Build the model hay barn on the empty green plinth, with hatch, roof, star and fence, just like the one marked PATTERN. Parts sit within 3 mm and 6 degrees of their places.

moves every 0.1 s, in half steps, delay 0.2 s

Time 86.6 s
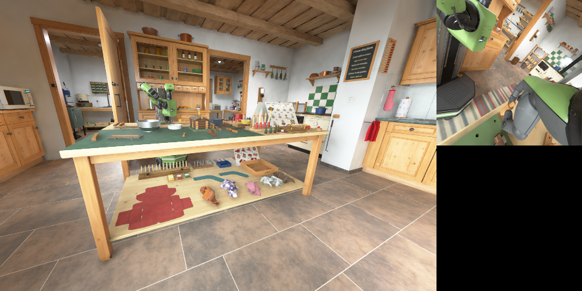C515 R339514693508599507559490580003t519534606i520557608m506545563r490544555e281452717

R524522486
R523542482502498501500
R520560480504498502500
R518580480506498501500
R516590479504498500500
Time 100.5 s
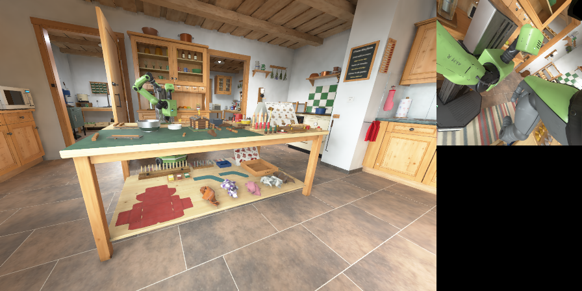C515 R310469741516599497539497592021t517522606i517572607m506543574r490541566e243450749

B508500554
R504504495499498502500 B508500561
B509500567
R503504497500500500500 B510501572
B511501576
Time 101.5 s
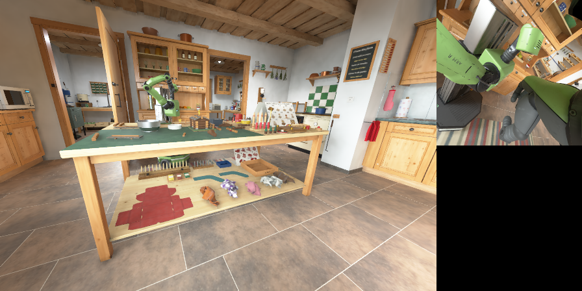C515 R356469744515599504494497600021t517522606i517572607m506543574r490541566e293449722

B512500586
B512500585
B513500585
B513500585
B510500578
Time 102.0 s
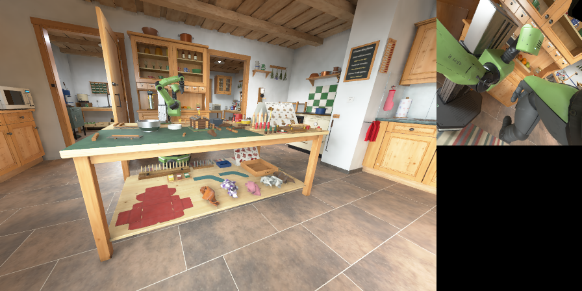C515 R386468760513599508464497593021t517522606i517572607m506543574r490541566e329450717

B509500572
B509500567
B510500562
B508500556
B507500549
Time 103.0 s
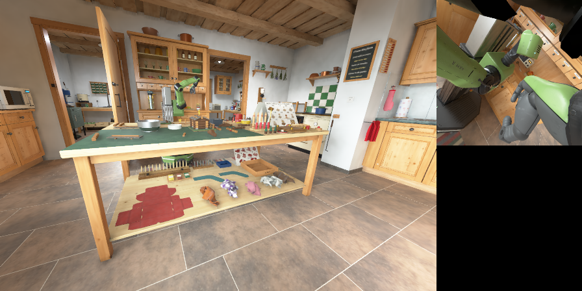C515 R413466794508599513427497569021t517522606i517572607m506543574r490541566e383453728

B503500497
B509499486
B517499473
B526499464
B533498455
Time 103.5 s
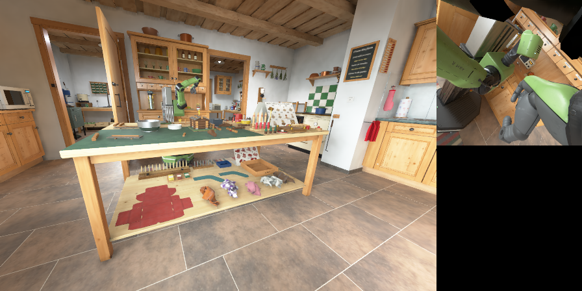C515 R414465795509599513427497568021t517522606i517572607m506543574r490541566e385453729

R514528473 B539498446
B544497438
B549497431
R510530472500502500500 B552496425
B555496422
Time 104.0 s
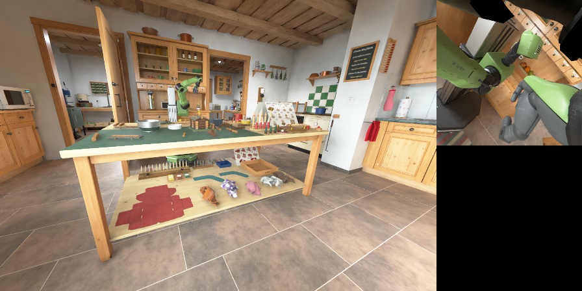C515 R425465789511599511442497582021t517522606i517572607m506543574r490541566e383453730

B556496420
R504528471 B556496420
B553496421
B551496425
B548496431
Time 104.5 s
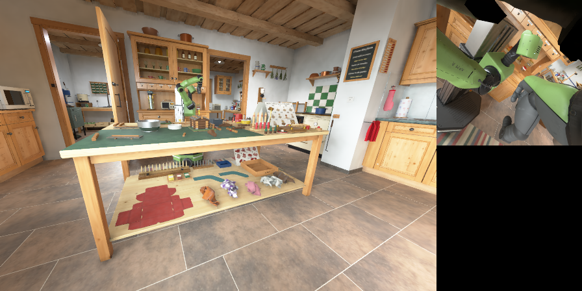C515 R438465778514599508466497594021t517522606i517572607m506543574r490541566e382453732

B543497439
B536497448
B530498455
B523498469
B515499481
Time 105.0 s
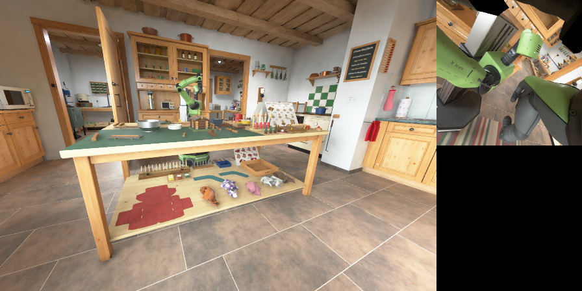C515 R443466761516599505490496599021t517522606i517572607m506543574r490541566e380452735

R489504510 B506499491
hold
R504508491500498500500
hold
hold
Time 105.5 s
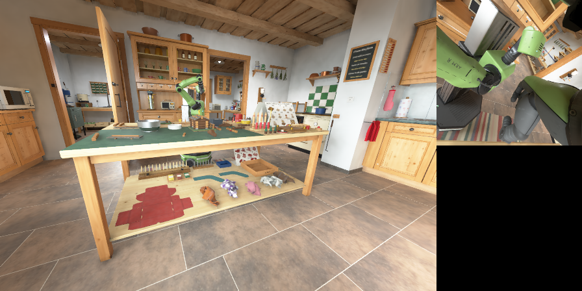C515 R447469758516599503497497600021t517522606i517572607m506543574r490541566e380452736

hold
hold
hold
hold
B500500499
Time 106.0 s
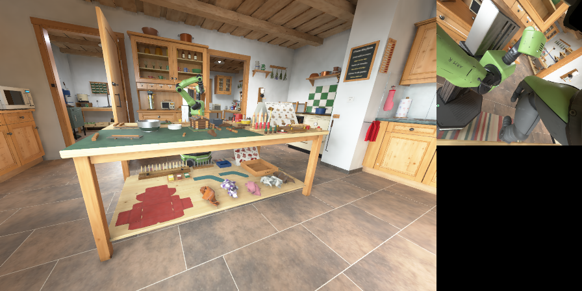C515 R447468758516599503496498600021t517522606i517572607m506543574r490541566e379452737

B500500495
B500500488
B500500479
B500500471
B500500464
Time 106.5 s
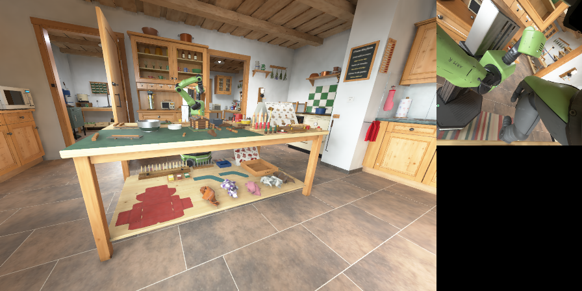C515 R444468757516599502500498600021t517522606i517572607m506543574r490541566e376452738

R497506497 B500500458
B500500451
B500500446
B500500440
B500500434
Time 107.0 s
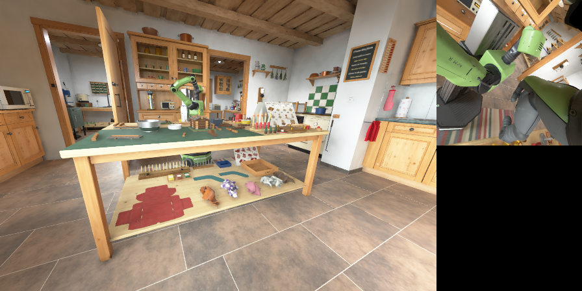C515 R429468754517599500514498599021t517522606i517572607m506543574r490541566e365451743

B500500428
B499500423
B499500419
R503502497 B499500416
B499500415
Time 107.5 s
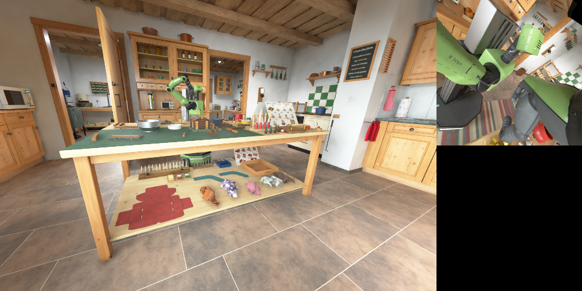C515 R409469751515599496541498591021t517522606i517572607m506543574r490541566e342450761

B499500414
B499500413
B499500412
B501500409
B501500411
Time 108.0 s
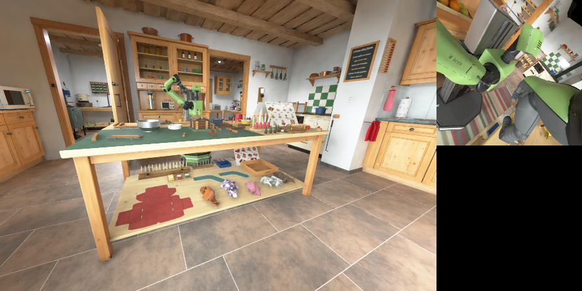C515 R386469756514599492564498577021t517522606i517572607m506543574r490541566e326450781

B500500416
B499500418
B498500422
B498500426
B499499431
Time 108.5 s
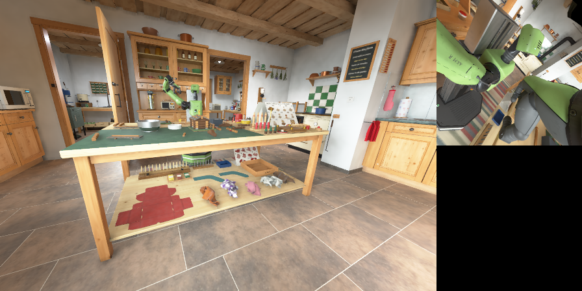C515 R362469769510599487586498551021t517522606i517572607m506543574r490541566e313450816

B500499437
B500499443
B500499447
R499504497 B500499453
B499499459
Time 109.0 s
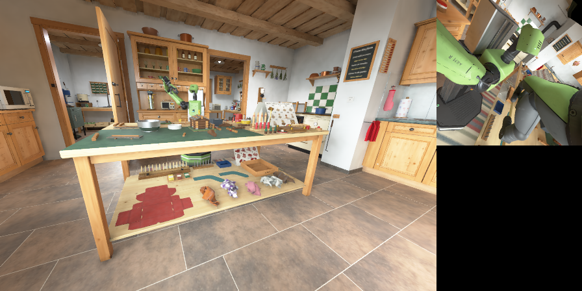C515 R348469783507599485595498530021t517522606i517572607m506543574r490541566e311450839

B499499467
B499499474
B499499482
R499504493 B499499490
hold
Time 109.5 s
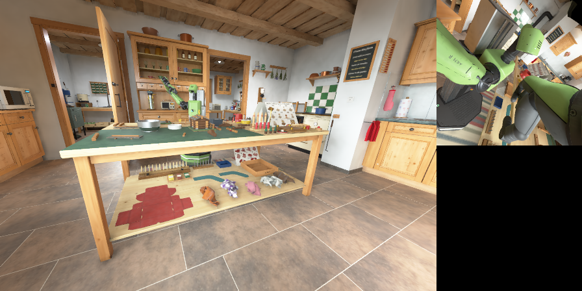C515 R343469791505599485598498519021t517522606i517572607m506543574r490541566e312450851

hold
hold
hold
R499504488499502497500 B500500500
R498506475497504492500
R495508456496508485500
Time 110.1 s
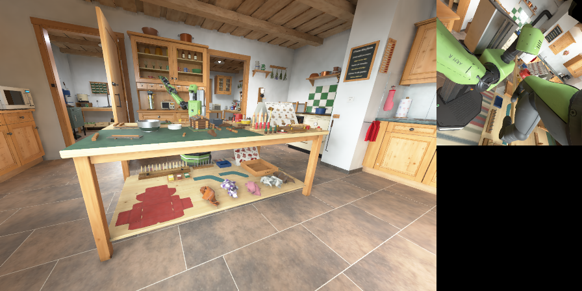C515 R343469791505599485598498518021t517522606i517572607m506543574r490541566e313450851

R492510439495512478500
R490512425494516473500
R488512415496518470500
R487512413496522470500
R485512412496522470500
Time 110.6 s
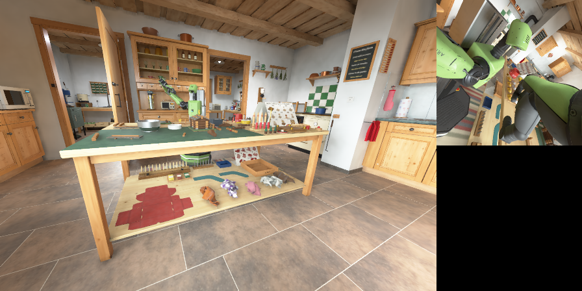C515 R342471779518596480598484510021t517522606i517572607m506543574r490541566e306454845

R483512411496524470500
R478514411499524469500
R476516412501524470500
R473518413502524472500
R471522413503526473500
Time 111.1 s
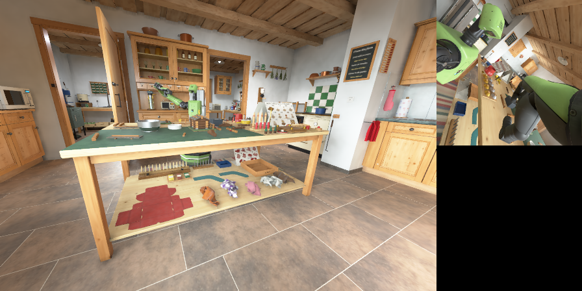C515 R337475758540588472590457492021t517522606i517572607m506543574r490541566e296465835

R469526414503526473500
R466530415503526473500
R463534417505526474500
R459538420507526475500
R456542421507526475500
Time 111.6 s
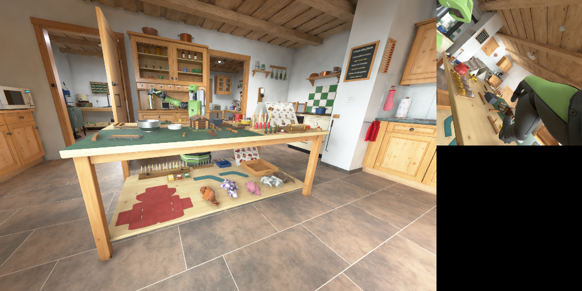C515 R329484739555575463569435470021t517522606i517572607m506543574r490541566e288481827

R456546423507528475500
R453552424509528475500
R451558428511528476500
R450562431511528476500
R448566435512528477500
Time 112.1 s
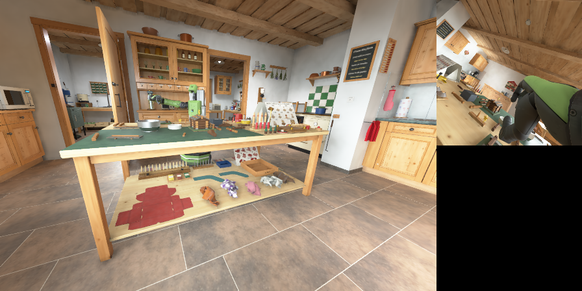C515 R318497725561564454543424450021t517522606i517572607m506543574r490541566e285495824

R448572440512528477500
R447578443512528479500
R447582448513528480500
R447584452513528480500
R447588457515528481500
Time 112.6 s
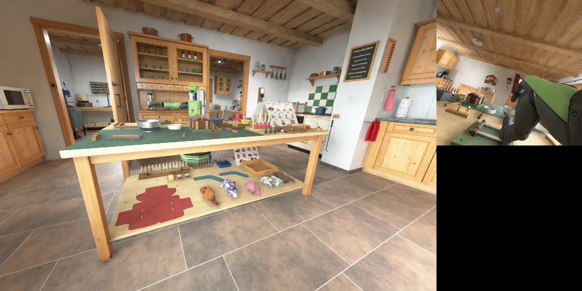C515 R306513716561557446515424437021t517522606i517572607m506543574r490541566e285506823

R447594461515528481500
R447598467515528481500
R449604473517528481500
R451606478517528481500
R452608485517530481500
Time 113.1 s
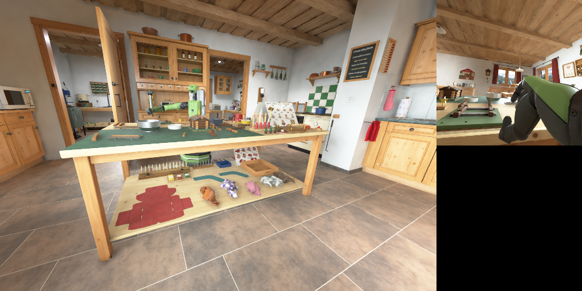C515 R292537711556554437481434427021t517522606i517572607m506543574r490541566e286522825

R452610489519528482500
R456610496518528484500
R458612501518528484500
R461610509520528485500
R464612512520526485500
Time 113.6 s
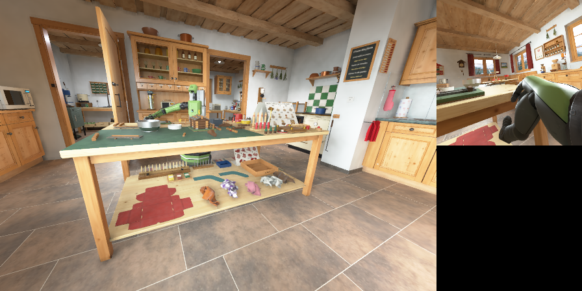C515 R282561714549555432454450427021t517522606i517572607m506543574r490541566e289532828

R466612518519526487500
R469612521519526487500
R471608524519524487500
R473606530519524487500
R476604535520524489500
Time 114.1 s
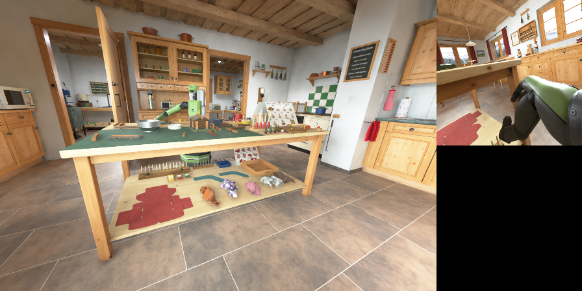C515 R274587723540560431432469434021t517522606i517572607m506543574r490541566e294542834

R480602539520524489500
R485600544520524489500
R485598548520524489500
R488594552520524489500
R490592552519522491500
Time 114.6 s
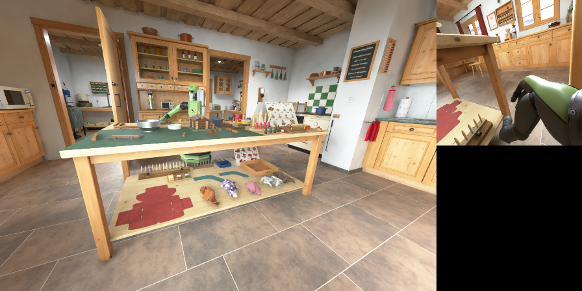C515 R270612738532568434416488447021t517522606i517572607m506543574r490541566e299550840

R491582549517520492500
R493568541514516493500
R494550528511512494500
R493536515508508497500
R494522499
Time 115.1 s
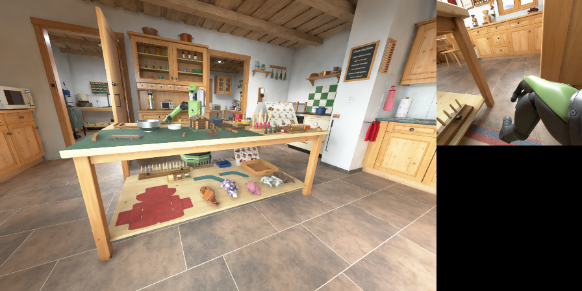C515 R269632754525575439407501464021t517522606i517572607m506543574r490541566e305556845

hold
R491508485502500501500
hold
hold
hold
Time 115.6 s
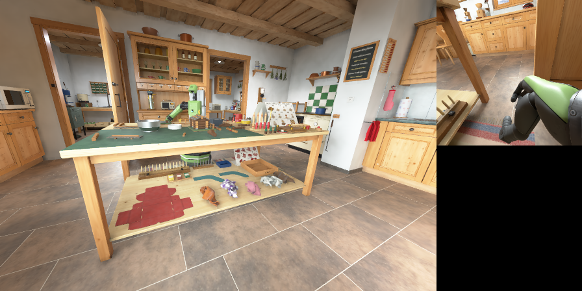C515 R270636758524577441406504467021t517522606i517572607m506543574r490541566e306556847

R491512485
R491520485e500508496
R491528485e499516497
R489534484e497524497
R489540484e495530498
R491548485e496536498
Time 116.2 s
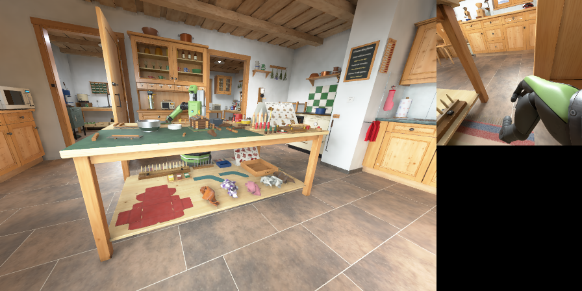C515 R270638759524577441406504467021t517522606i517572607m506543574r490541566e306558847

R491554485e500544496
R491560485e505550494
R491562485e505550494
R491558487e500546496
R489554486e497544497
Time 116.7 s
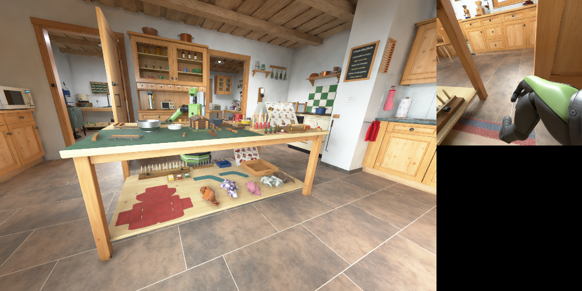C515 R270650758523577441406503467021t517522606i517572607m506543574r490541566e307569846

R491552487e495542498
R491556487e497544497
R491554487e497544497
R491554487e497544497
R491554487e497542497
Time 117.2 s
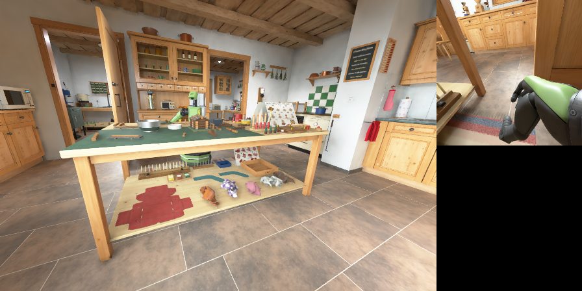C515 R270663758523577441406503467021t517522606i517572607m506543574r490541566e307582846

R492556488e497544497
R492556488e497546497
R491556487e497544497
R491556487e497546497
R492556488e497546497
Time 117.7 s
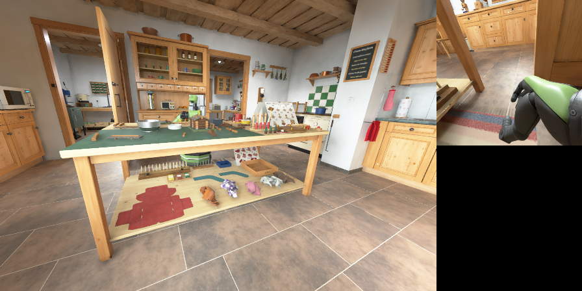C515 R270675758523577441406503467021t517522606i517572607m506543574r490541566e307594846

R492552488e496542498
R492552488e496542498
R492554488e497544497
R492556488e497544497
R492554488e497544497
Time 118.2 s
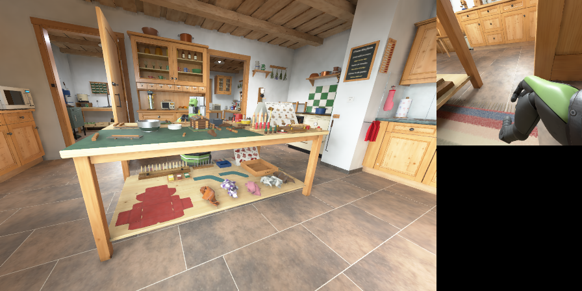C515 R270688758523577441406503467021t517522606i517572607m506543574r490541566e307609846

R492556490e498546495
R492556490e497544497
R492556490e498546495
R492554488e498546495
R492554488e497544497
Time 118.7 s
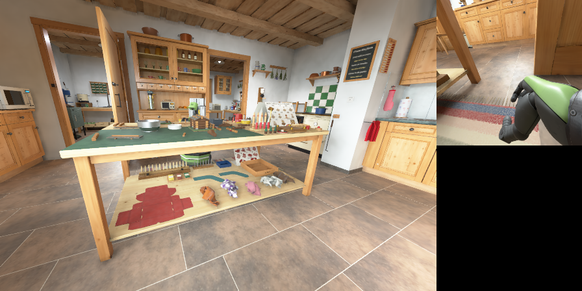C515 R269701758523577441406503467021t517522606i517572607m506543574r490541566e307622846

R494552489e497542497
R493552490e497542497
R493552490e497542497
R492554490e497544497
R493552490e495542498
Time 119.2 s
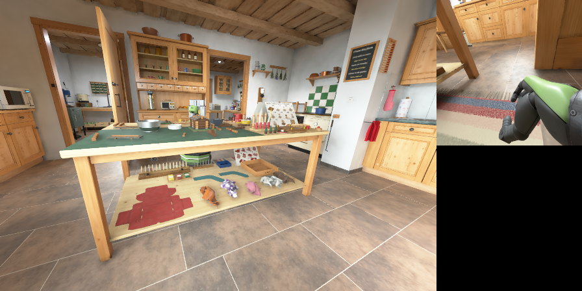C515 R269712758523577441406503467021t517522606i517572607m506543574r490541566e307631846

R493546490e492536499
R493538490e489528500
R493532490e492522499
R493526490e495516498
R493518490
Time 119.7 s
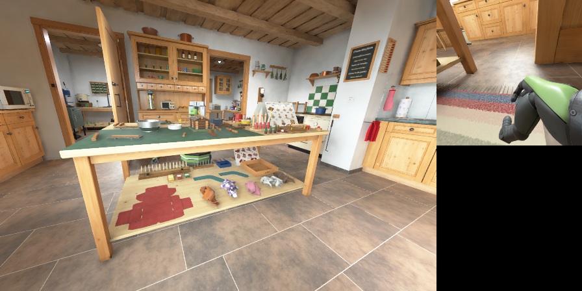C515 R269722758524577441406504467021t517522606i517572607m506543574r490541566e306642847

hold
hold
hold
hold
B500500508
B500500524
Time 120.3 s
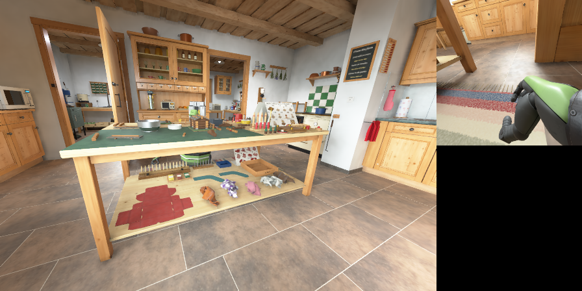C515 R269724758524577441406504467021t517522606i517572607m506543574r490541566e306645847

R496506489 B500500542
B500500556
B500500565
R496508489 B500500569
B500500566
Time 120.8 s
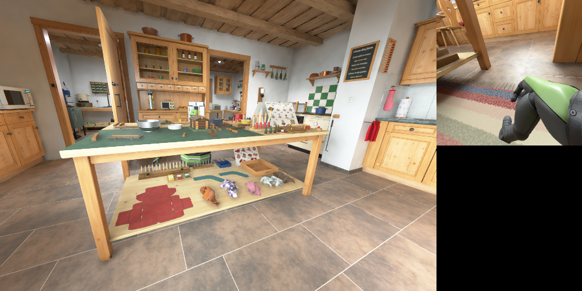C515 R283724736532577445412504453021t517522606i517572607m506543574r490541566e306645830

B500500557
B500500544
B501500530
R496506489
R493506490
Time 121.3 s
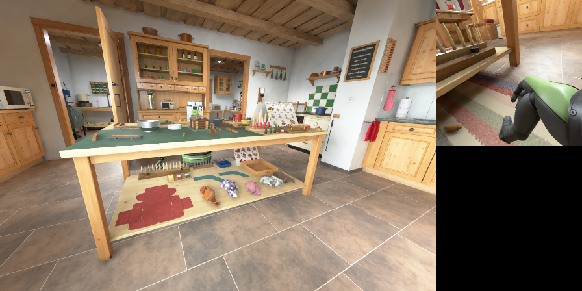C515 R302724716541577452421504439021t517522606i517572607m506543574r490541566e308645813

hold
R496508489
hold
hold
hold
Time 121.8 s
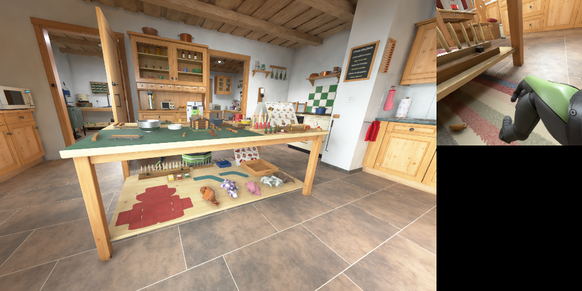C515 R303724714542577452422504438021t517522606i517572607m506543574r490541566e308645810

hold
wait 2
R493512497502500501500
R488520503504502502500
R479534508505504502500
R473546512505504504500
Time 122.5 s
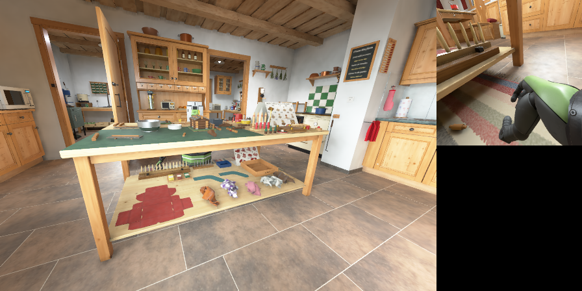C515 R302724715542577452422504438021t517522606i517572607m506543574r490541566e308645810

R471552516506504505500
R473550516506506505500
R477540512505504504500
R484530506504502502500
R489518500
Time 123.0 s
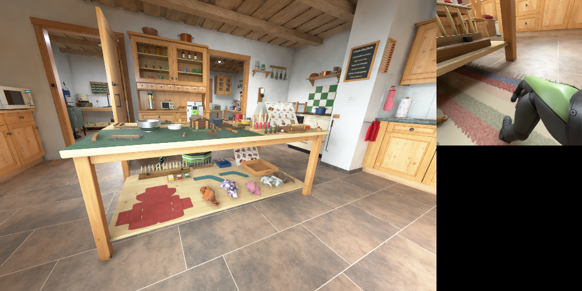C515 R297734721537581454419503441021t517522606i517572607m506543574r490541566e312650811

hold
hold
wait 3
R493506490
R492506490500500500500
hold
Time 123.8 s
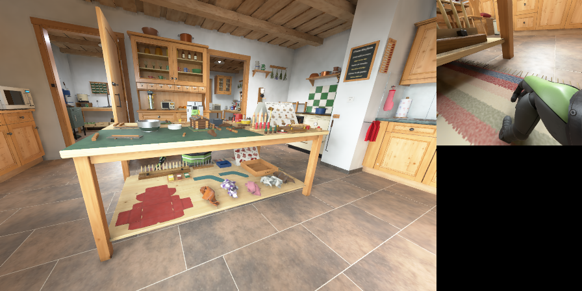C515 R295737722536582455419503442021t517522606i517572607m506543574r490541566e314651811

hold
hold
R495506491502500501500 B500500505
B500500517
R497506492 B500500536
R498506490 B500500552
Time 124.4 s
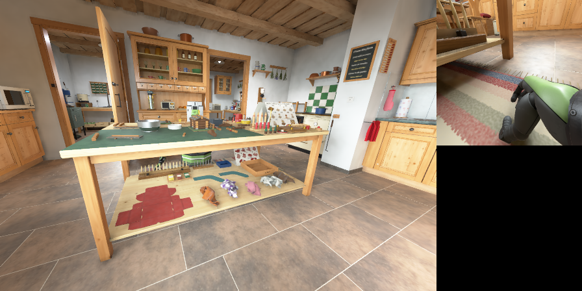C515 R295737722535582454419503442021t517522606i517572607m506543574r490541566e314651810

B500500561
R498506490 B499500560
B499500553
B499500538
R497506492 B500500520
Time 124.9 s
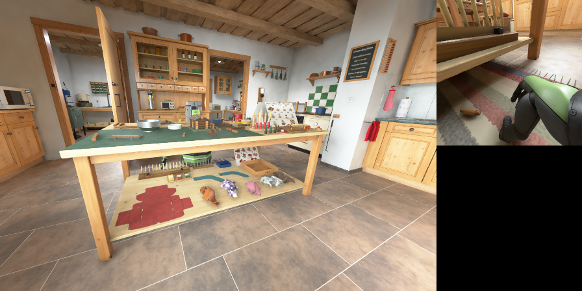C515 R317737702543582461430503429021t517522606i517572607m506543574r490541566e320652792

R494506493
hold
hold
hold
hold
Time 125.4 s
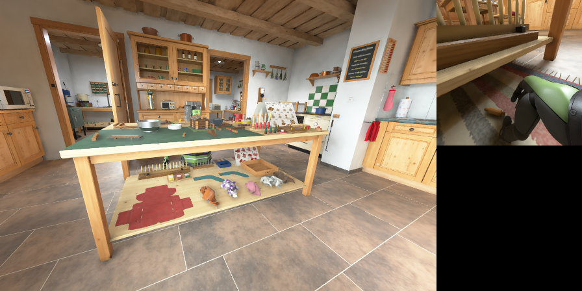C515 R327738696545582465436503424021t517522606i517572607m506543574r490541566e323652786

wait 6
R498506490
hold
hold
hold
R507510485500500500500
R515516481
R521520477497500501500
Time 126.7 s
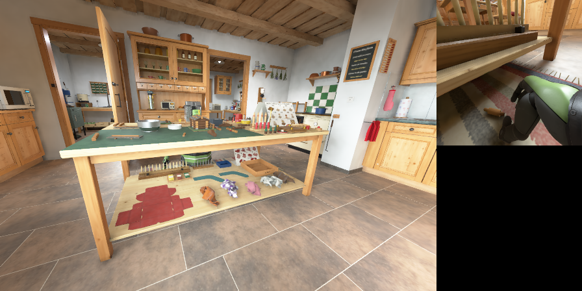C515 R327738695545582465435503424021t517522606i517572607m506543574r490541566e324652786

R522522475
R520522476497500501500
R512518479
R507512485
hold
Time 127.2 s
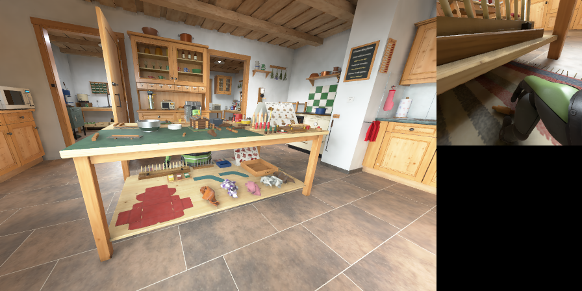C515 R332741692545581463435501424021t517522606i517572607m506543574r490541566e330657784

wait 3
R496504494
R494502493
hold
R496504494
hold
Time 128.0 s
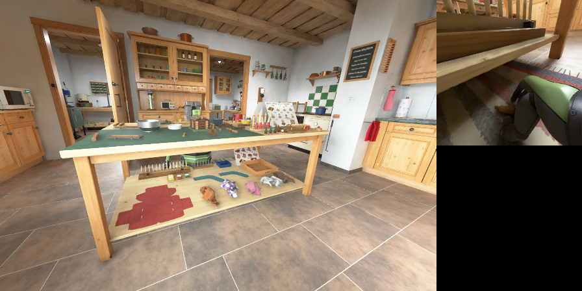C515 R333742691544581463435500424021t517522606i517572607m506543574r490541566e331658783

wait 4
R500508489t500501500i500499500
R502510486t500503499i501497499m500500499r500500499
R504512486499498502500t500503500i500497500m500501500
R504514486t500501500i500499500
R504514486500500500500t500504499i500496499m500500498r500500498
